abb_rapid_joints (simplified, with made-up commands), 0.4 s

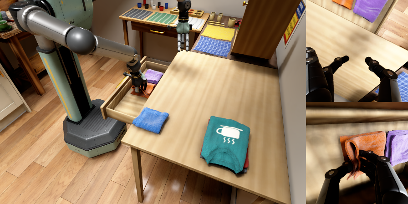R joints 91 17 -124 96 -39 1 78, 488 7 732, 0 30 -95, 0 95 30, 4, tips 0 -11 145, 23 12 146, 0 11 146, -23 11 147. L joints 113 34 -125 76 -61 27 65, 662 254 941, 10 -18 -98, -32 92 -20, 40, tips 0 30 145, 23 -101 131, 0 -28 147, -23 -102 129. Torso joints 685. Base. Camera 905 -811 1508, -27 66 -70, 92 38 1
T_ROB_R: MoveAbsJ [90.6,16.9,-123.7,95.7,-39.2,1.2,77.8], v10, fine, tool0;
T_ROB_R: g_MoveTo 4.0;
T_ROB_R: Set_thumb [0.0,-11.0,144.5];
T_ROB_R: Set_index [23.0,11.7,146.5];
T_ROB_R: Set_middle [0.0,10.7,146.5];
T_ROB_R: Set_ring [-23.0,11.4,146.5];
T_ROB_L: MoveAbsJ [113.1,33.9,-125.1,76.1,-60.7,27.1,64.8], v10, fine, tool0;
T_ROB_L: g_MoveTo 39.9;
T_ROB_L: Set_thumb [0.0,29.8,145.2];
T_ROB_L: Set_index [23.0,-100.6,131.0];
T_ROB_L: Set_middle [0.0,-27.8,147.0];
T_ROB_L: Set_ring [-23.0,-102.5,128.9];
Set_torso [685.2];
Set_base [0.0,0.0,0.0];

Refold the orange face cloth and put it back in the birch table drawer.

T_ROB_R: MoveAbsJ [90.2,17.3,-123.8,95.7,-38.8,1.0,77.4], v10, fine, tool0;
T_ROB_R: g_MoveTo 6.6;
T_ROB_R: Set_thumb [0.0,-17.0,144.5];
T_ROB_R: Set_index [23.0,14.7,146.5];
T_ROB_R: Set_middle [0.0,14.7,146.5];
T_ROB_R: Set_ring [-23.0,14.4,146.5];
T_ROB_L: g_MoveTo 39.8;
T_ROB_L: Set_thumb [0.0,30.0,145.1];
T_ROB_L: Set_index [23.0,-103.0,128.6];
T_ROB_L: Set_middle [0.0,-27.9,147.0];
T_ROB_L: Set_ring [-23.0,-102.7,128.7];
Set_base [0.1,-0.1,0.0];
